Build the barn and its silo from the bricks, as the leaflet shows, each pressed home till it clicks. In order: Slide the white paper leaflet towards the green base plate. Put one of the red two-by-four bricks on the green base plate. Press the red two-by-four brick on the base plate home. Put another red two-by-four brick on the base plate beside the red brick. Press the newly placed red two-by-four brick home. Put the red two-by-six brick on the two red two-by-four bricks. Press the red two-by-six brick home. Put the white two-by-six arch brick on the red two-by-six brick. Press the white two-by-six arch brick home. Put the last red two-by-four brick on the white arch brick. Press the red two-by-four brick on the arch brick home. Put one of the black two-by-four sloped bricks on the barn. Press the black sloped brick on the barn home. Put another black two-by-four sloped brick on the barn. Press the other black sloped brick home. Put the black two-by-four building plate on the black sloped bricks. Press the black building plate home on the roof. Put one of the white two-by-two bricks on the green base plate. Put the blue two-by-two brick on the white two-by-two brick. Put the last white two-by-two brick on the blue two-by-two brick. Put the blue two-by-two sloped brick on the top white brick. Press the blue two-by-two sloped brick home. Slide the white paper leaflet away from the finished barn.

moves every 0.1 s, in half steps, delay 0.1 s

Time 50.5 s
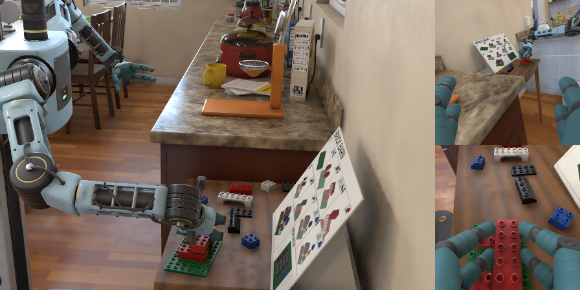C521 R496656529520564574597500474027t518478631i519521631m481522631r481478631e410617504 L433611705547507412413521455112t519566631i519434631m481434631r481566631e360550734

Rm500503499r500497499
Rm500504499r500496499
Ri500502500m500505500r500495500
Rm500505501r500494501
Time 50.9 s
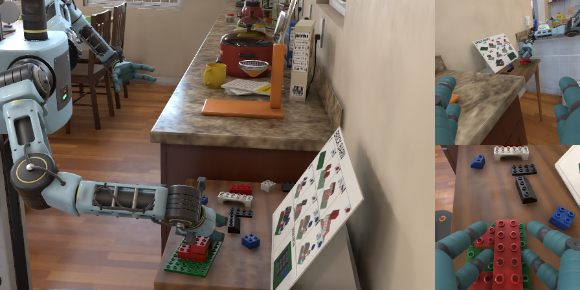C521 R496657529520565574597500474045t518470631i519530631m481526630r481475630e410617504 L433611705547507412413521455112t519566631i519434631m481434631r481566631e360550734

Rm500504501
Rm500503501
hold
Rr500499500
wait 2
R497488500
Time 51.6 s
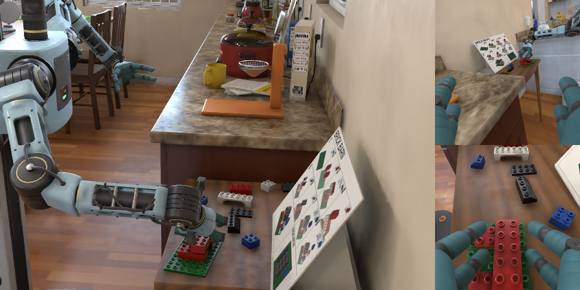C521 R496657529520565574597500474045t518469631i519530631m481530631r481470631e410617504 L433611705547507412413521455112t519566631i519434631m481434631r481566631e360550734

R497478500
R489468501
R479466504500498500500
R464476507
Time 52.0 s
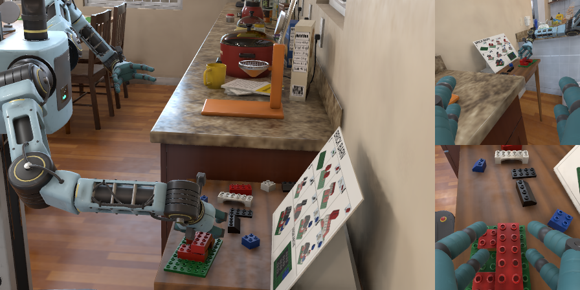C521 R495653529520565573597500474045t518469631i519530631m481530631r481470631e408615502 L433611705547507412413521455112t519566631i519434631m481434631r481566631e360550734

R453492511
R461508510
R477520507
R490528502502500501500
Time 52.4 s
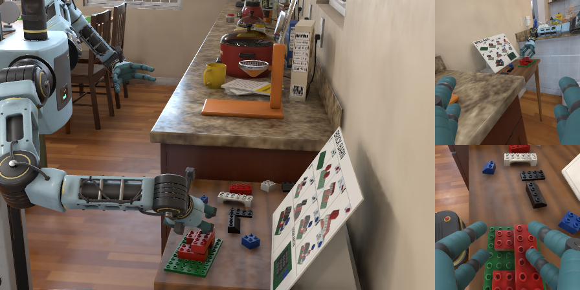C521 R488653531520565574597500474045t518469631i519530631m481530631r481470631e402614500 L433611705547507412413521455112t519566631i519434631m481434631r481566631e360550734

R496530502
R497534503
R496534505
hold
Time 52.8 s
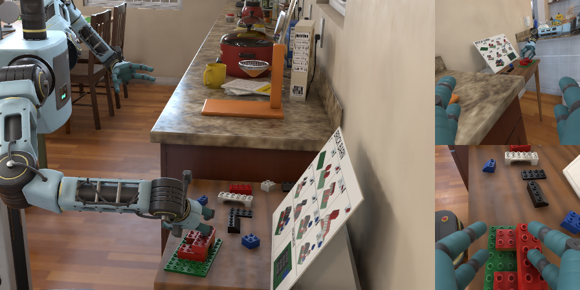C521 R488654531522564573597497474045t518469631i519530631m481531630r481470631e402615500 L432611706547507412413521455112t519566631i519434631m481434631r481566631e361550734

R499524502m500499502
R500504500
R501484498m500499503
R505470497
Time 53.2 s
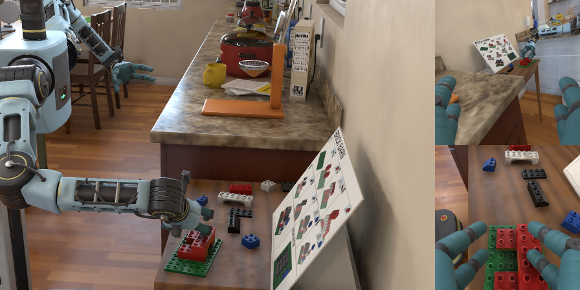C521 R488654531521565573597498474045t518469631i519530631m481531631r481470631e401615500 L432611705547507412413521455112t519566631i519434631m481434631r481566631e360550734

R511460496m500498502
R523464491m500499500
R534474489m500500499
R530488491
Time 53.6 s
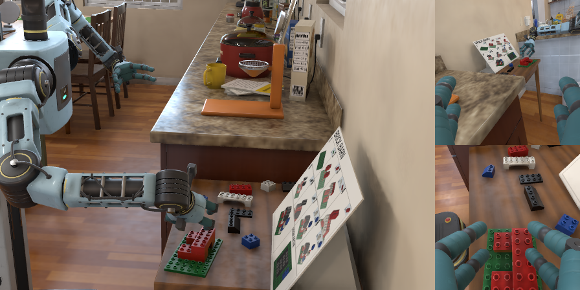C521 R492649530519564574597500474045t518469631i519530631m481530632r481470631e406614500 L433611705547507412413521455112t519566631i519434631m481434631r481566631e360550734

hold
R506498499
hold
hold
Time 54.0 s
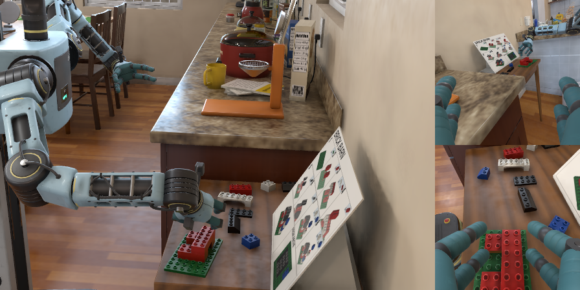C521 R494648529519564574597501474045t518469631i519530631m481530631r481470631e408614501 L433611705547507412413521455112t519566631i519434631m481434631r481566631e360550734

hold
R504500514t500488500i500512500m500512500r500488500
R509498530t500477500i500524500m500524500r500476500
R519496562t500473500i500530500m500530500r500471500
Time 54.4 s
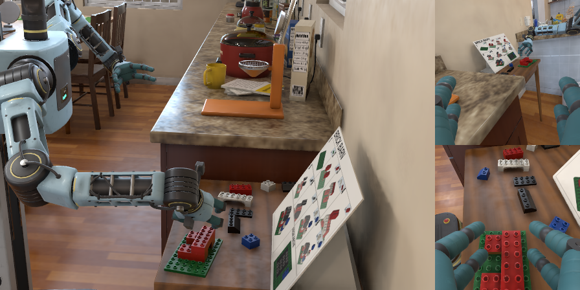C521 R495648531519564574597500475065t518459632i519540632m481539632r481461632e409614502 L433611705547507412413521455112t519566631i519434631m481434631r481566631e360550734

R527494587i500523499m500523499r500477499e523512516
R534494610t500488499
R538492618501500498500
R540494625
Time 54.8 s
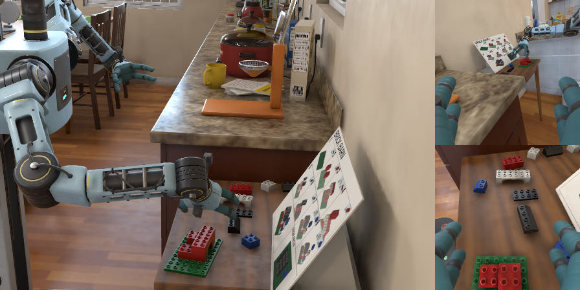C521 R500647547519565574597501475107t518438631i519562631m481561631r481439631e414617506 L433611705547507412413521455112t519566631i519434631m481434631r481566631e360550734

R540496625r500499500
R541502627m500501500
R540508628
R540514628
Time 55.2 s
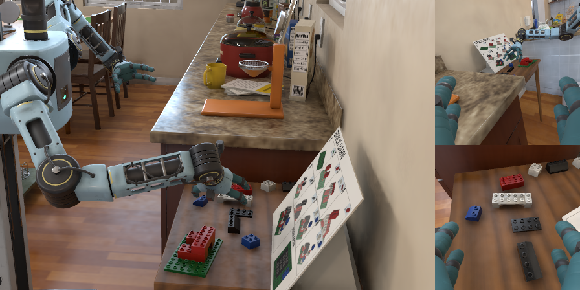C521 R507648568519564574597501475109t518437631i519562631m481563631r481438631e422621514 L433611705547507412413521455112t519566631i519434631m481434631r481566631e360550734

R539518627500500497500
R537518623
R536518614
R528514592
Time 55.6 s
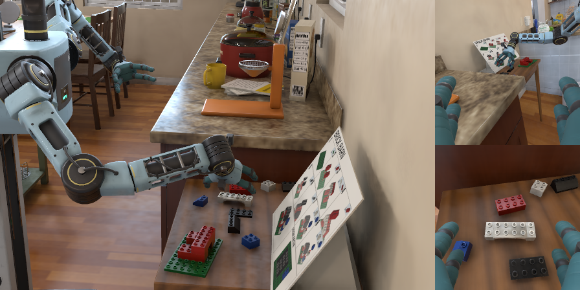C521 R514651588519564574597500475109t518437631i519562631m481563631r481438631e431624525 L433611705547507412413521455112t519566631i519434631m481434631r481566631e360550734

R520512568
R511506537
R505502517
hold
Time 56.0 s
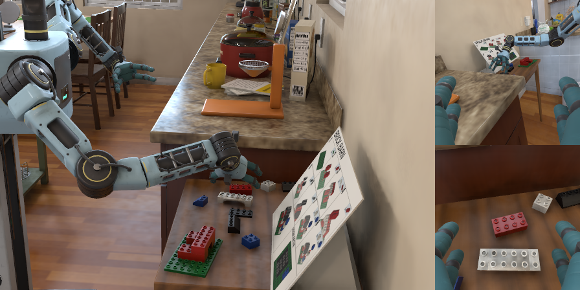C521 R517652597519564574597500475109t518437631i519562631m481563631r481438631e434624531 L433611705547507412413521455112t519566631i519434631m481434631r481566631e360550734

hold
hold
R498512499
R500526497
R500546497500502500500
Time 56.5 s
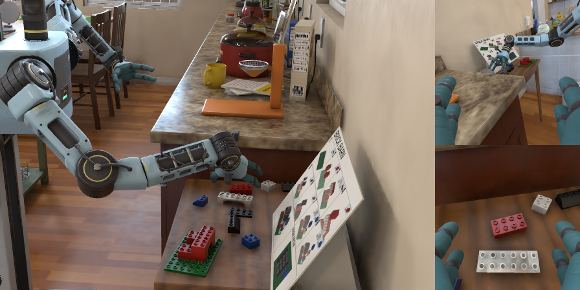C521 R517653597520564574597500475109t518437631i519562631m481563631r481438631e434625532 L433611705547507412413521455112t519566631i519434631m481434631r481566631e360550734

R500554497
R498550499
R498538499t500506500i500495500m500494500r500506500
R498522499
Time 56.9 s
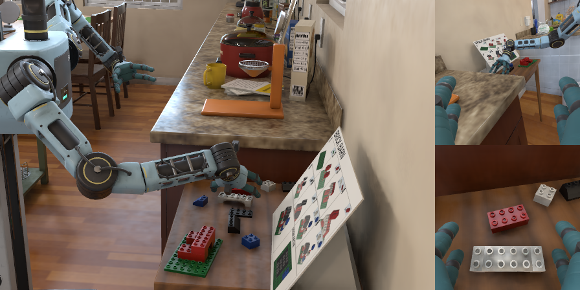C521 R517661597520564574597500474109t518437631i519562631m481563631r481438631e433627533 L433611705547507412413521455112t519566631i519434631m481434631r481566631e360550734

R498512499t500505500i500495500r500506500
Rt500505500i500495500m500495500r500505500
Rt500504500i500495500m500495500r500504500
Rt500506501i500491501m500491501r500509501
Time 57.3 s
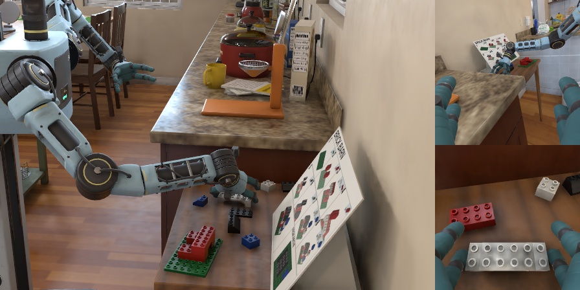C521 R517664597520564574597500474094t518445631i519556631m481556631r481445631e433627534 L433611705547507412413521455112t519566631i519434631m481434631r481566631e360550734

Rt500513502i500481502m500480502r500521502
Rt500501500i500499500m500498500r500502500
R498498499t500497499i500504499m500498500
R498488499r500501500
